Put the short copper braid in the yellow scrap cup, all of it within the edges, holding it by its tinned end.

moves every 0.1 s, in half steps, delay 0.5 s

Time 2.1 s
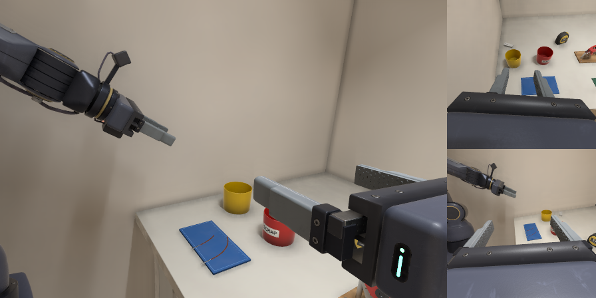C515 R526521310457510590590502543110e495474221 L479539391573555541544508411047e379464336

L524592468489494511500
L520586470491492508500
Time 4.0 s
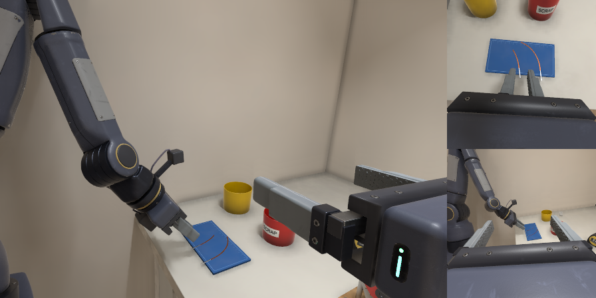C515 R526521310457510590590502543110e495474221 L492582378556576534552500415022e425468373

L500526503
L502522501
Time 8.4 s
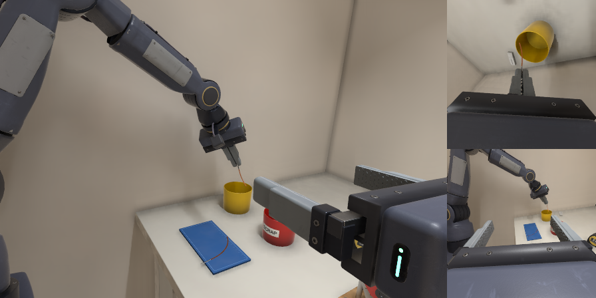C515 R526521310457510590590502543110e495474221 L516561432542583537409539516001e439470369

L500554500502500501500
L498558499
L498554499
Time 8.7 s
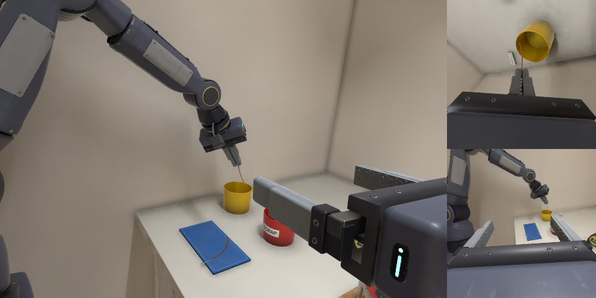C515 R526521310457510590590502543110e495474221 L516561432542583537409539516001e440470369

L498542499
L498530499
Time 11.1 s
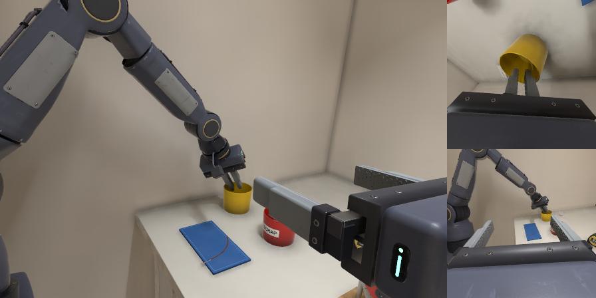C515 R526521310457510590590502543110e495474221 L517578432541583538409538517011e448476372

L474416475500500500540
L473428476500500500540
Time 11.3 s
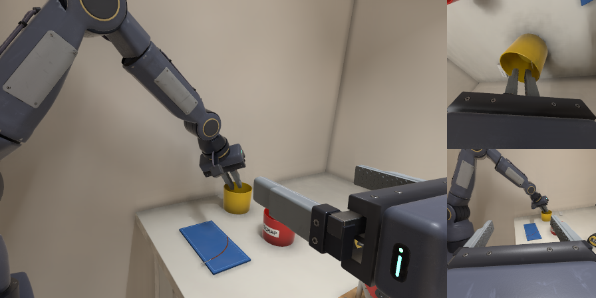C515 R526521311457510590590502543110e495474221 L516576431541583538409538517011e447475371

L477444480500500500540
L485468486500500500540
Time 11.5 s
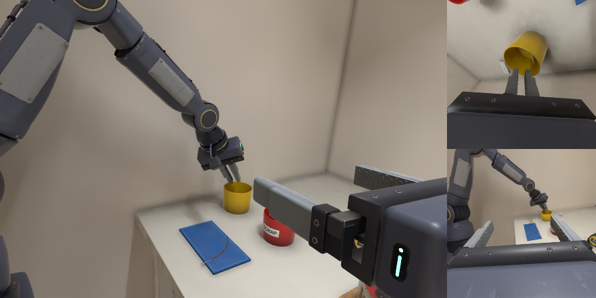C515 R526521310457510590590502543110e495474221 L514569429541583538409538517011e442471368

L492484494500500500540
L497496498500500500540
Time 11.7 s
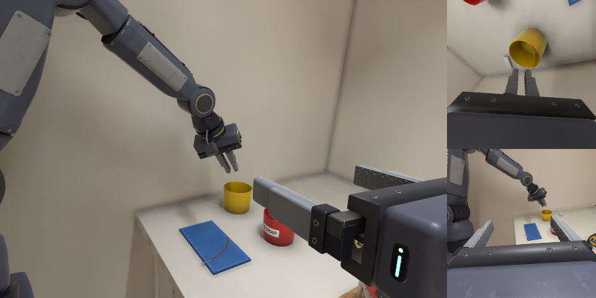C515 R526521310457510590590502543110e495474221 L512560427541583538409538517011e436467365

L498498499500500500540
L498498499500500500540
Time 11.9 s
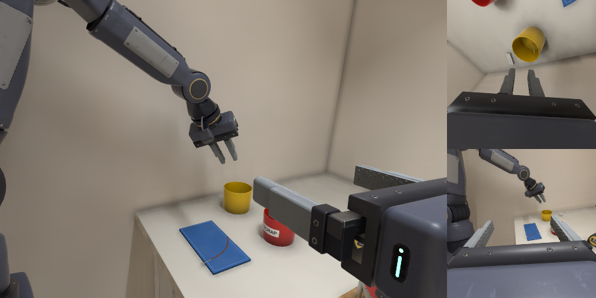C515 R526521310457510590590502543110e495474221 L509554425541583538409538517038e431465362

L498498499500500500536
hold
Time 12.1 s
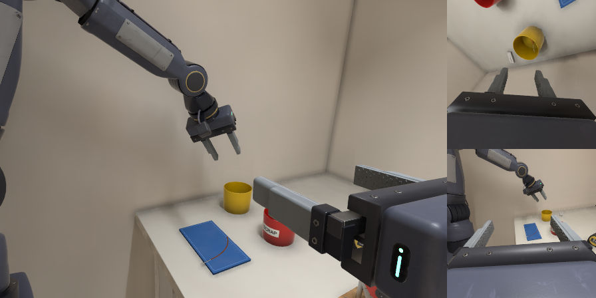C515 R526521310457510590590502543110e495474221 L509552424541583538409538517051e429464362

hold
hold
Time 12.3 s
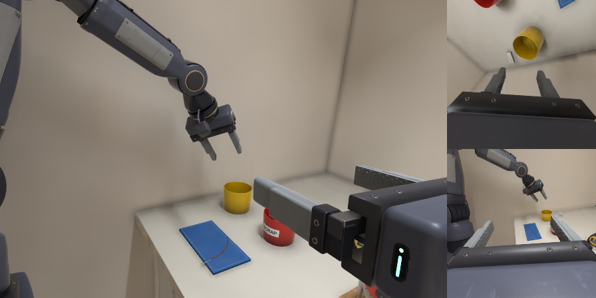C515 R526521310457510590590502543110e495474221 L509552424541583538409538517074e429464362

hold
hold
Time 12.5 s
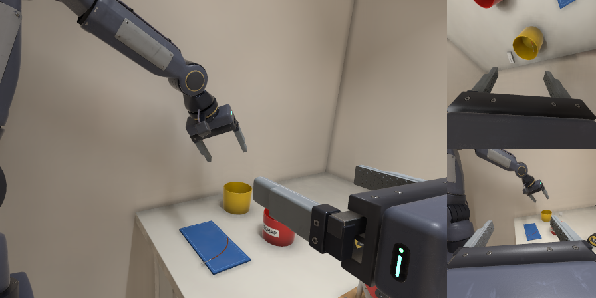C515 R526521310457510590590502543110e495474221 L509552424541583538409538517103e429464362

hold
hold
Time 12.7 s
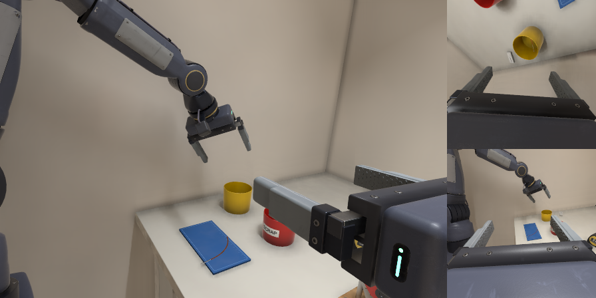C515 R526521310457510590590502543110e495474221 L509552424541583538409538517110e429464362

hold
hold
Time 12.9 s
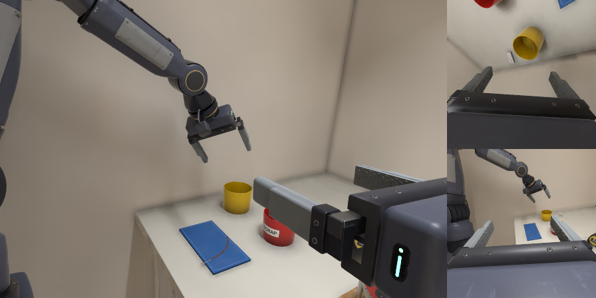C515 R526521310457510590590502543110e495474221 L509552424541583538409538517110e429464362

hold
hold
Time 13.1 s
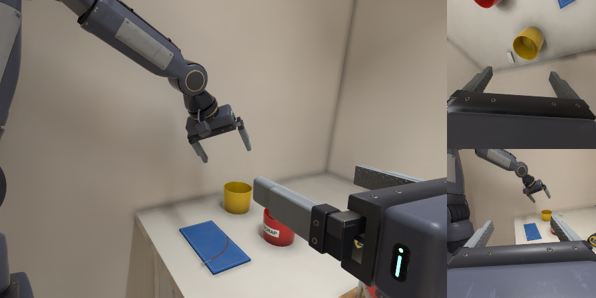C515 R526521310457510590590502543110e495474221 L509552424541583538409538517110e429464362

hold
hold
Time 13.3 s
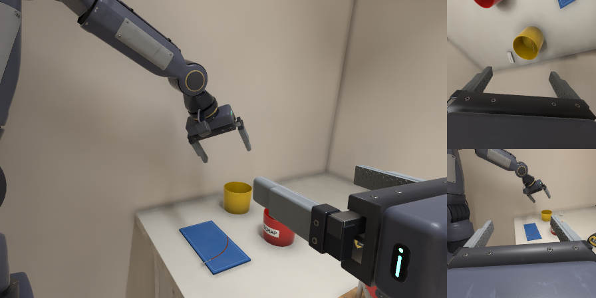C515 R526521310457510590590502543110e495474221 L509552424541583538409538517110e429464362

done
